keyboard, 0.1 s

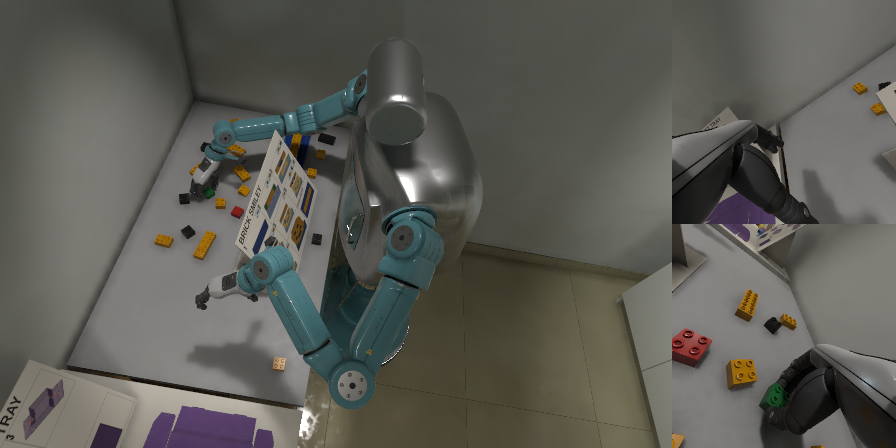R -305 1210 902, 0 100 0, -70 0 -71, 27, tips 15 25 124, 21 66 126, 4 67 125. L -148 989 418, 0 100 0, 99 0 12, 96, tips 15 12 123, 21 -106 124, 4 -106 125. Base. Camera 1232, 9 83 55, 99 -11 0

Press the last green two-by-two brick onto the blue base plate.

R> r4 x15 index 1 -1 0 middle 0 -1 0
